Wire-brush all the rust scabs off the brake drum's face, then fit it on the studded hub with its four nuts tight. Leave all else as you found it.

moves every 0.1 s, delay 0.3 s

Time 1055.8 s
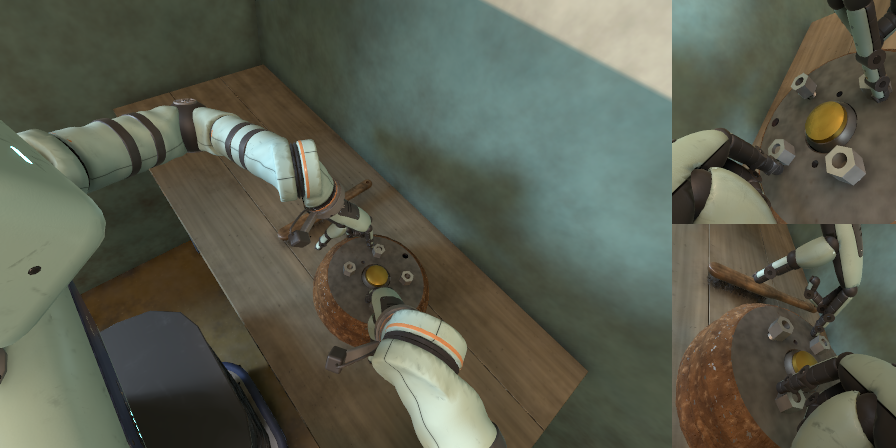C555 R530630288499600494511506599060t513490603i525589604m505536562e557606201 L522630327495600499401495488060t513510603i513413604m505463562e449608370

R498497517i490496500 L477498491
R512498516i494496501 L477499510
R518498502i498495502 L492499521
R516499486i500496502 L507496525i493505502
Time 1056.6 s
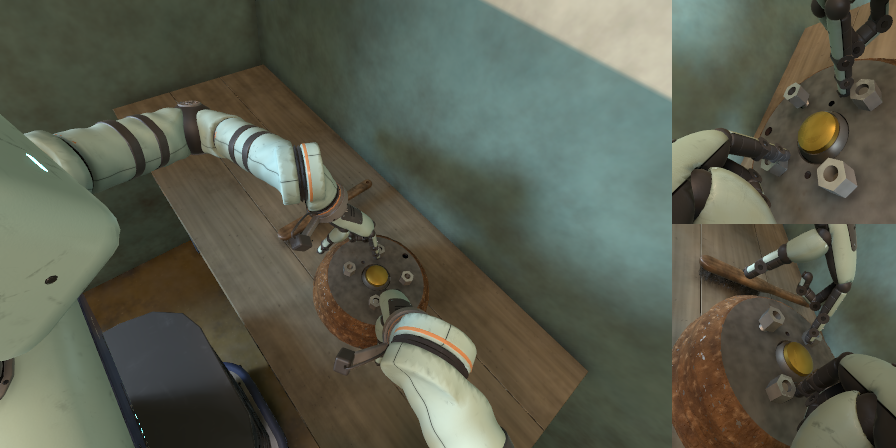C555 R532630285499600495514505599061t513490603i509590603m505536562e557605200 L522628324494600499401494492059t513510603i529414605m505463562e447606371

R497498521i503507498 Li501499500
R514498516i501509498 L499498498i503499500
R520498500
R518496485i499500500
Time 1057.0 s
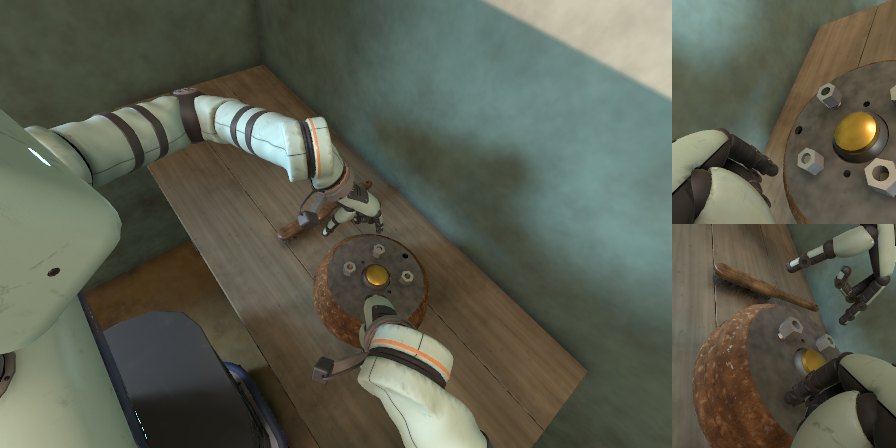C555 R526630289500600495514505599058t513490603i513585605m505536562e557606207 L522623329495600499401495488060t513510603i510412604m505463562e448602372

R511485486
R504476494i500498501
R500482500
R499493501
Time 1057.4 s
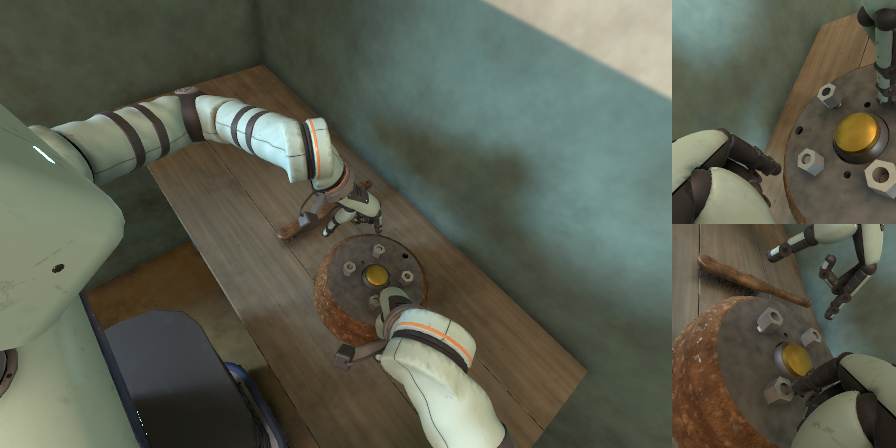C555 R534629288499600495514505599061t513490603i513590604m505536562e558603201 L522623329495600499401495488060t513510603i512414605m505463562e448602372

hold
hold
hold
hold
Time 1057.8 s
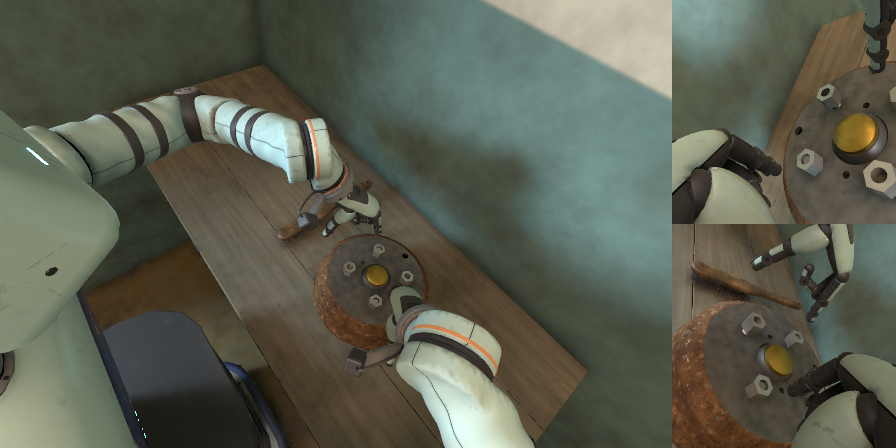C555 R535623288499600495514505599060t513490603i513589604m505536562e559600201 L522623329495600499401495488059t513510603i512414605m505463562e448602372

hold
hold
hold
hold
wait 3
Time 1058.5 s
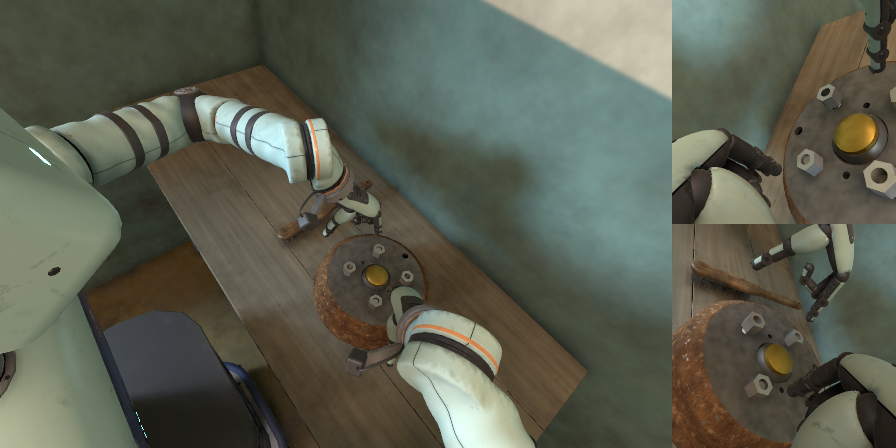C555 R535623287499600495514505599060t513490603i513589604m505536562e559600201 L522623329495600499401495488059t513510603i512414605m505463562e448602372

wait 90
R504490504500495500500e501502505 L494498497500503500500
R511482509500489500500 L489498494500506500500
R521480517500482500500 L484498491500509500500
R530483523500477500500 L480497489500511500500
R533497524500476500500 L479497489500512500500e490506502
R530511522501478499500 L482498489500511500500
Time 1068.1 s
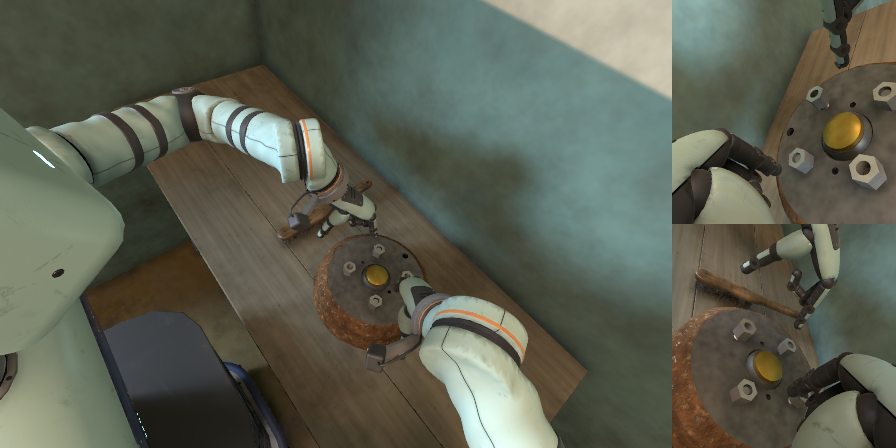C555 R542617293500600494493506600060t513490603i513589604m505536562e560599205 L517623326495600500400495498059t513510603i512414605m505463562e445602373

R522515516501484499500 L486498492500508500500
R512513509500490499500 L491498495500505500500
R504507504500495499500 L495498496
hold
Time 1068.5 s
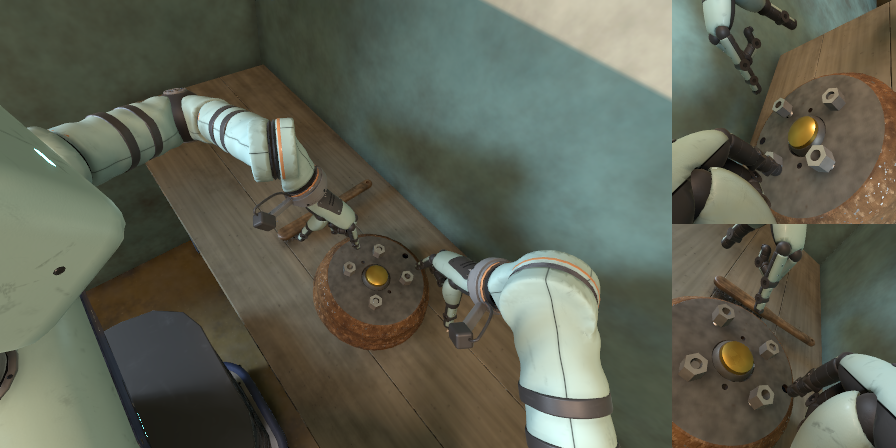C555 R554621301501600495465505594060t513490603i513589604m505536562e559603215 L510623322495600501401495512059t513510603i512414605m505463562e441604375

hold
hold
hold
hold
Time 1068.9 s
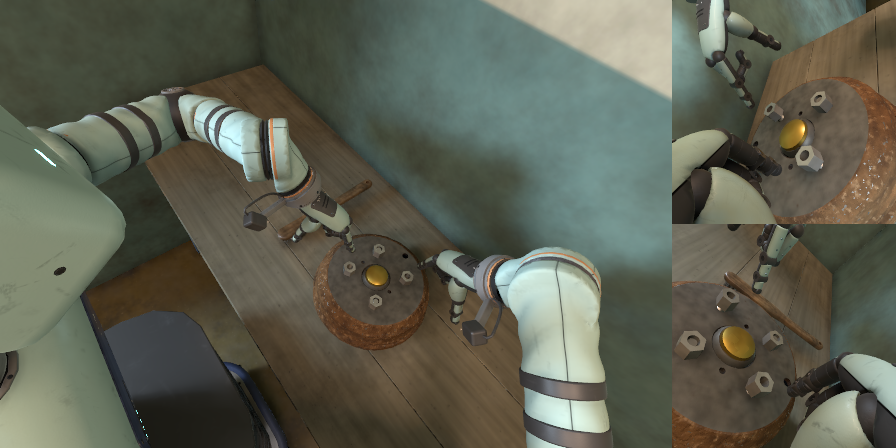C555 R555623302502600495463505593060t513490603i513589604m505536562e559604216 L510622321495600501401495513059t513510603i512414605m505463562e441604375

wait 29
R499505499 L498505498
R499511498e495512501 L498511497499500501500
R498512498 L499512497
R497510497 L500510497
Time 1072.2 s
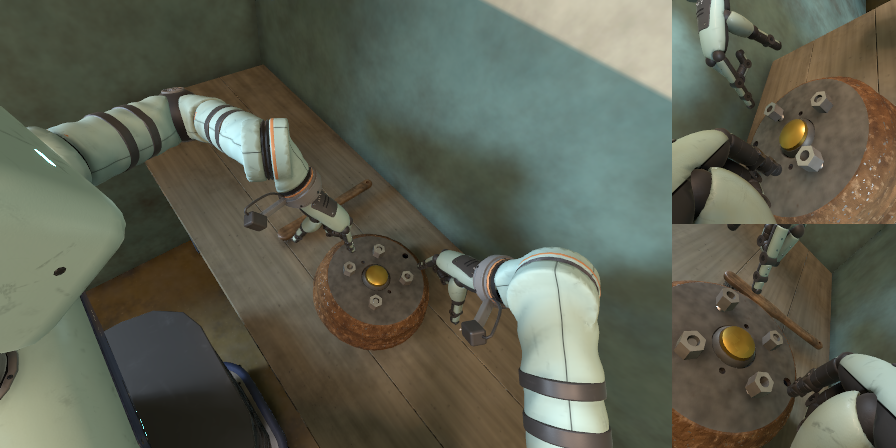C555 R555625302502600495463505593060t513490603i513589604m505536562e558605216 L509624321495600501401495513059t513510603i512414605m505463562e441605374

R493505488 L507505488
R488501479500499499500 L511501479
R481499487 L499499477i501497499e516503493
R475498502i505501500 L483498480e503503498
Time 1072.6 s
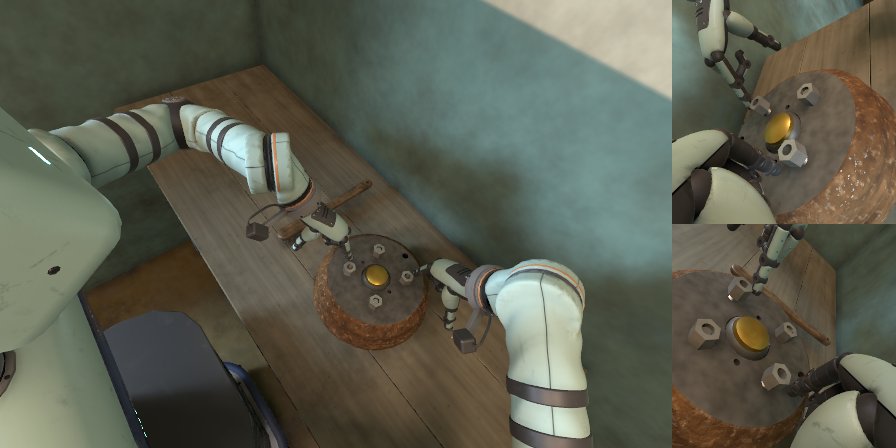C555 R553628300502600495463505593060t513490603i512589604m505536562e557609213 L511628319494600500401494513059t513510603i512414605m505463562e442608372

R484498517i505505499 L476498497i503500500
R499497524i503509498 L480498516
R515498515i500512496 L497500523i500498499
R523499499i499508497 L515500520i498498499
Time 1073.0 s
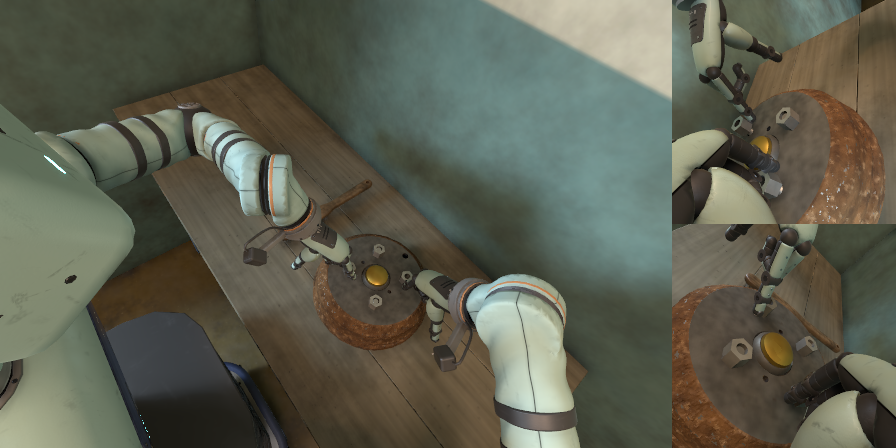C555 R547628300503600495462505592057t513490603i516583606m505536562e557609213 L506628313495600500401495513060t513510603i515412604m505463562e444608372

R513500483i499503499 L522500500i499497499
R496499475i498499501 L517498482501500500500
R482498485i499495502 L499497476e515502492
R474498501i505493504 L482497480
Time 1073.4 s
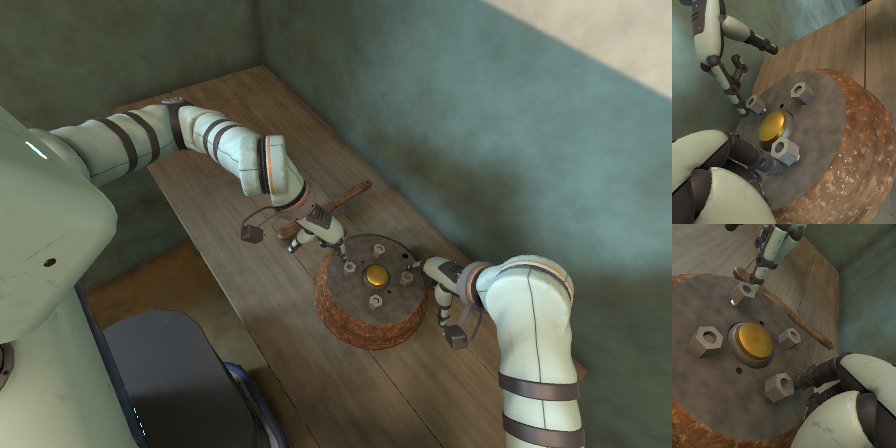C555 R553629299503600495462506593064t513490603i511598600m505536562e557609213 L512629318494600500401494513059t513510603i512414605m505463562e442608372

R478498513i507490506e498506520 L476497497i501500500
R490499518i508487507 L478497514i500502501
R511500510i506487506 L496499521
R522500497i503491503 L516500520i498501500
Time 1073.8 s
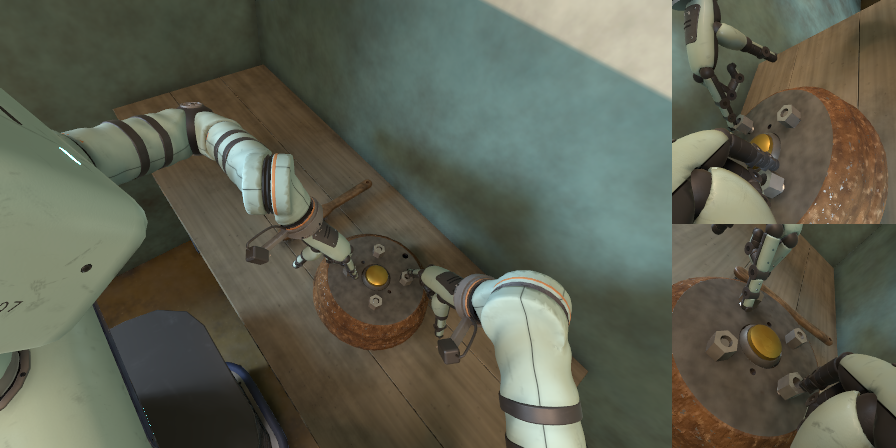C555 R548628300502600496465505593064t513490603i510597600m505536562e557609213 L507629313494600501401494514062t513510603i515409603m505463562e444608372

R514502483 L523500502i498499499
R499502475500500500500i500489504 L520499484
R483500484i502487505 L501498476i499497499
R473497500 L482497479i501498500e502503498
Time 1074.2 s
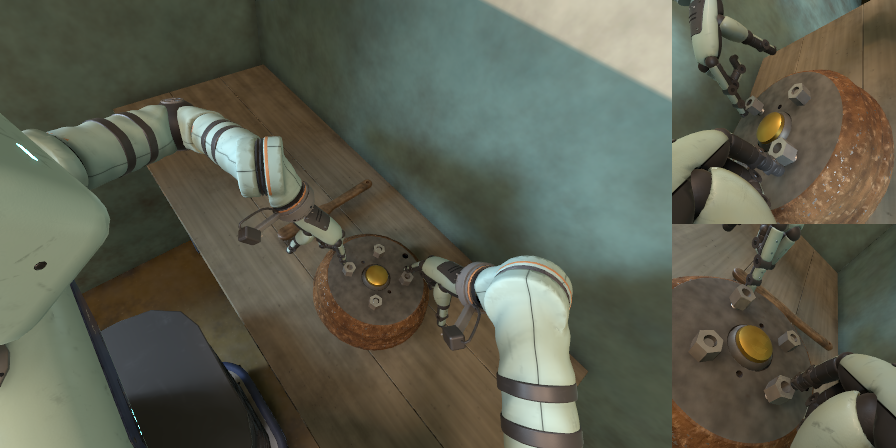C555 R553628301502600495463505593063t513490603i513594602m505536562e557609213 L510629319494600500401494514060t513510603i513413604m505463562e442608372

R483497516i501501500 L476497498
R501499524i498506498 L482499517i501501501
R517500513i498507498 L499500523
R524500497i498507498 L516500520i497503501
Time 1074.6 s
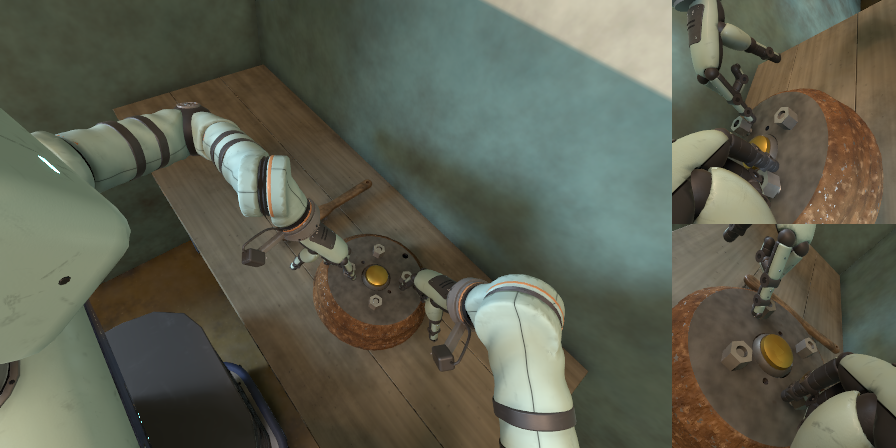C555 R547629301503600495462505592057t513490603i516582606m505536562e557609213 L506628313495600500401495514062t513510603i516408603m505463562e444608372

R514500482i497501499e499503485 L522501502i496498499
R498500475i497497501 L519499484i496494498
R483499484 L502498476i499494498
R475498499i504493504 L484497478i501496499
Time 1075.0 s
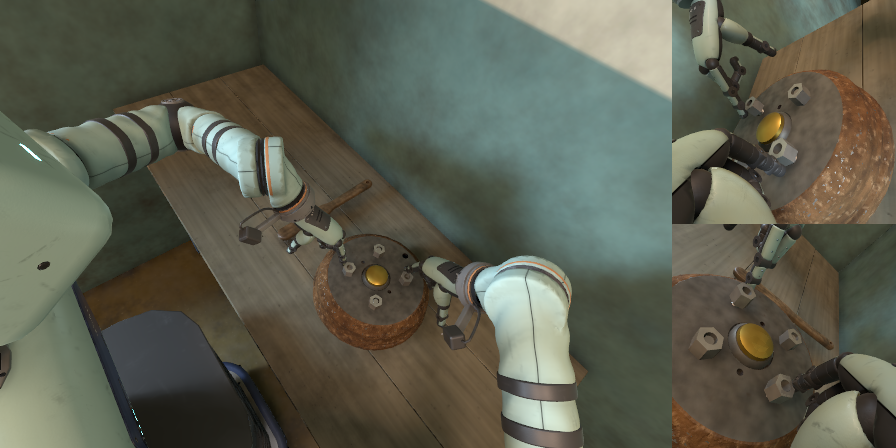C555 R553629301502600495462505592063t513490603i512595601m505536562e557609214 L510629319494600500401494514058t513511603i512416605m505463562e442609372

R478498513i505492504 L475497496e488504504
R486498519i506494503 L476497515i501500500
R499499511i506499501 L493498522i500502501
R510500497i507504500 L512498521i497504501
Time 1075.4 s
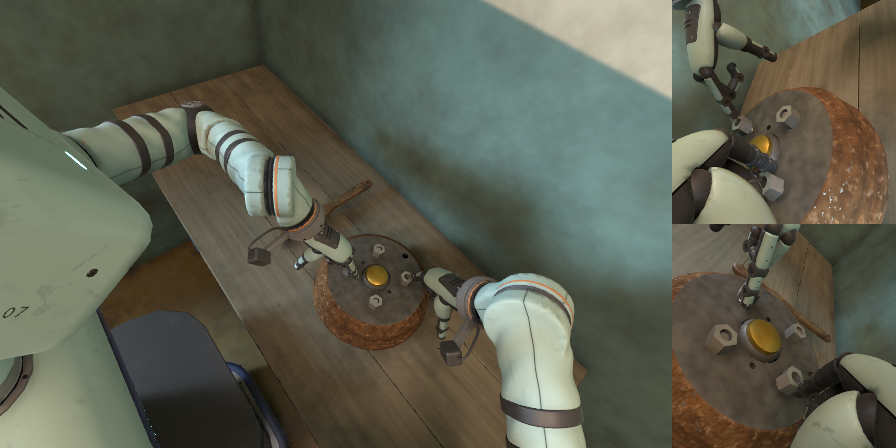C555 R551629301502600496467504594058t513490603i509584605m505536562e557609213 L507629313494600501401494514063t513511603i515407603m505463562e444608372

R509501483i507500501 L522500507i491502500
R499502477 L522501489i493494498
R485502485i506493503 L506500479i495486496
R476500497i510492504 L488498476i500484495
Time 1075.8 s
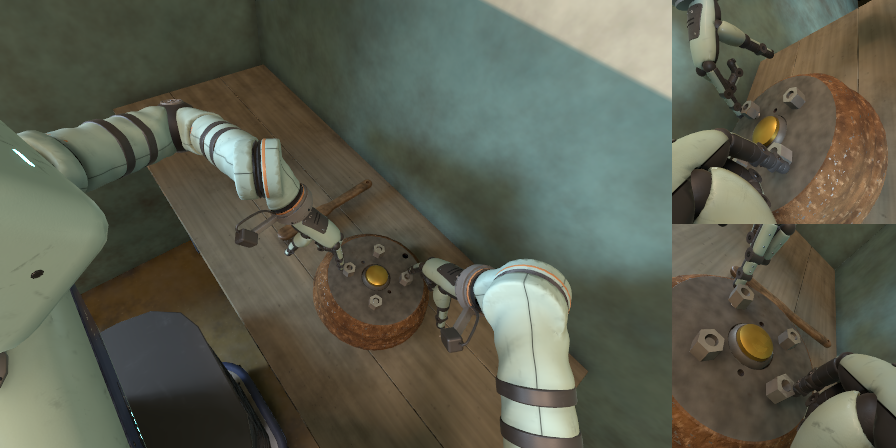C555 R552629300503600495464505593063t513490603i510594601m505536562e557609213 L510629318494600500401494514054t513511603i512425607m505463562e441609372

R479500509i511491505 L477497490i502494498e490503503
R487499517 L476496510i503501501
R499500511i512495503 L491498522i502503502
R509501498i512500501e499503502 L510499523i498507503
